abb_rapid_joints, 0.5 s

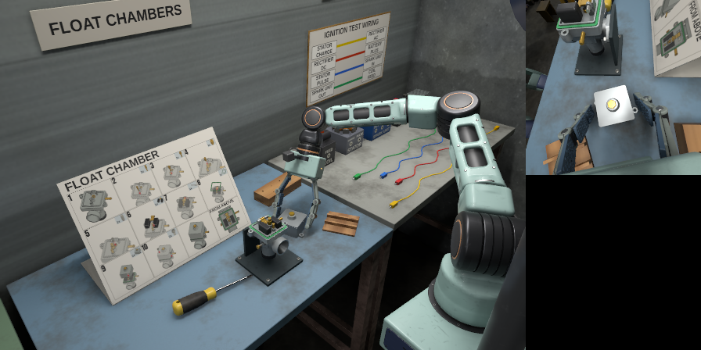R joints 51 73 79 92 -42 74 -85, 506 62 36, -22 45 -87, 90 43 -1, 88. Torso joints 284. Base. Camera -198 622 719, 71 -47 -52, -56 -82 -3
MoveAbsJ [50.9,72.9,78.5,91.9,-42.3,74.4,-85.3], vmax, fine, tool0;
g_MoveTo 87.7;
Set_torso [284.1];
Set_base [0.0,0.0,0.0];

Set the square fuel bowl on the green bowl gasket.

g_MoveTo 58.7;
